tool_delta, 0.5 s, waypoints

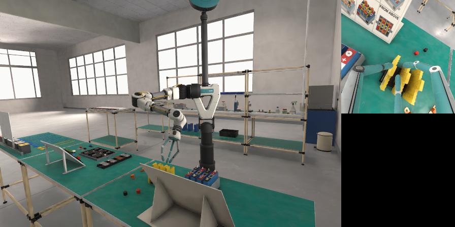R -43 463 1133, -34 82 -46, -81 0 59, 31, tips 0 -22 199, 19 11 200, -19 11 199. Base. Camera 622, -1 14 99, 100 4 0

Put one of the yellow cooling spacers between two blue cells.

R473499539500500500490t500505500i495497500m504498500 B500500500
